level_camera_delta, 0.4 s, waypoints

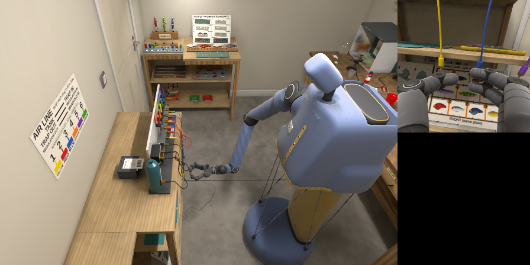R -75 1616 1246, -100 2 -9, -9 -2 100, 20, tips 0 -22 159, 15 21 160, -15 20 160. Base. Camera 2076, 0 69 73, 100 0 0

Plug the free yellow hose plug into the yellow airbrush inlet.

R498508501497508500501t500499500i500500500m500500500 B500500500
